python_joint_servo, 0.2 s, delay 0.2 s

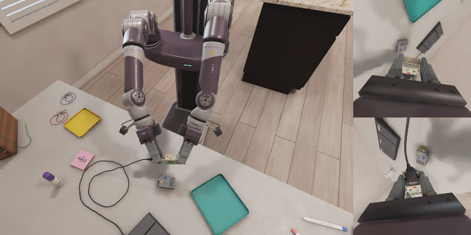R joints -22 62 2 56 -133 -25 48, 683 132 136, 49 52 -70, -70 -25 -67, 38. L joints 8 24 44 67 -91 -14 10, 654 217 134, 70 -15 -70, 71 25 66, 44. Torso joints 666. Camera 924 326 750, -56 -25 -79, -35 94 -5
right.servo_j([-0.379, 1.090, 0.033, 0.970, -2.329, -0.430, 0.837])
right.gripper.move(0.038)
left.servo_j([0.138, 0.419, 0.774, 1.172, -1.589, -0.248, 0.178])
left.gripper.move(0.044)
torso.move(0.666)

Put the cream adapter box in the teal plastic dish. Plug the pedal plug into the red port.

right.servo_j([-0.384, 1.106, 0.031, 0.947, -2.302, -0.450, 0.818])
right.gripper.move(0.029)
left.servo_j([0.138, 0.418, 0.776, 1.170, -1.587, -0.252, 0.176])
left.gripper.move(0.034)
